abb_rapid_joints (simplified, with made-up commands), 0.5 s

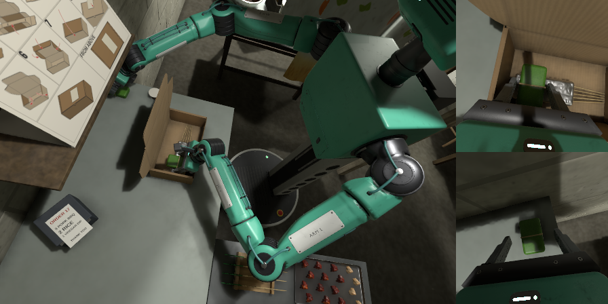R joints 74 33 -91 55 59 -55 55, 838 -359 61, 46 -18 -87, -35 -94 1, 92. L joints 53 25 -78 103 31 -76 60, 596 20 50, 48 -14 -87, -29 -96 0, 65. Torso joints 689. Base. Camera 634 344 876, -26 -38 -88, -96 14 23
T_ROB_R: MoveAbsJ [73.8,32.5,-91.4,55.4,59.1,-54.7,55.3], v10, fine, tool0;
T_ROB_R: g_MoveTo 92.1;
T_ROB_L: MoveAbsJ [53.3,24.8,-78.3,102.6,30.8,-76.0,59.7], v10, fine, tool0;
T_ROB_L: g_MoveTo 65.3;
Set_torso [688.6];
Set_base [0.0,0.0,0.0];

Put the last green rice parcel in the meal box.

T_ROB_R: MoveAbsJ [73.8,32.6,-91.5,55.6,58.7,-54.3,55.7], v10, fine, tool0;
T_ROB_L: MoveAbsJ [56.0,25.2,-76.4,105.8,34.0,-80.0,59.5], v100, fine, tool0;
